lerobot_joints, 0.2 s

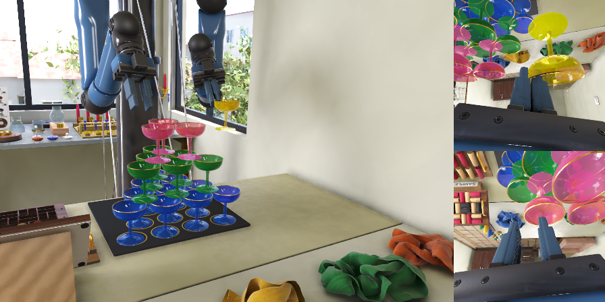R joints -3 -4 143 -4 -106 -4, 451 -211 964, 55 -3 -84, -6 99 -8, 28. L joints -40 -11 142 -19 -90 4, 409 30 964, 69 -16 -71, 41 89 19, 7. Torso joints 638. Base. Camera 1281 -541 1070, -79 56 -24, 57 82 4
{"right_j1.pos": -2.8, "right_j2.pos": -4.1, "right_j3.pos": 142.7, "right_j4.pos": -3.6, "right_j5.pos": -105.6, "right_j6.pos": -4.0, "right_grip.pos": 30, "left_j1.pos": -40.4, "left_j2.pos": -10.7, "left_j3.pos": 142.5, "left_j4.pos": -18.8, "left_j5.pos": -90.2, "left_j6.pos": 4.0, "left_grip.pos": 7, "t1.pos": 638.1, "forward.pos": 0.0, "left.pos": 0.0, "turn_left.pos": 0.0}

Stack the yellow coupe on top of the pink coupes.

{"right_j1.pos": 1.7, "right_j2.pos": -6.6, "right_j3.pos": 142.0, "right_j4.pos": -2.2, "right_j5.pos": -102.5, "right_j6.pos": -4.7, "right_grip.pos": 30, "left_j1.pos": -41.4, "left_j2.pos": -4.0, "left_j3.pos": 141.8, "left_j4.pos": -13.5, "left_j5.pos": -94.5, "left_j6.pos": -3.0, "left_grip.pos": 0, "t1.pos": 638.1, "forward.pos": -0.1, "left.pos": -0.1, "turn_left.pos": 0.0}
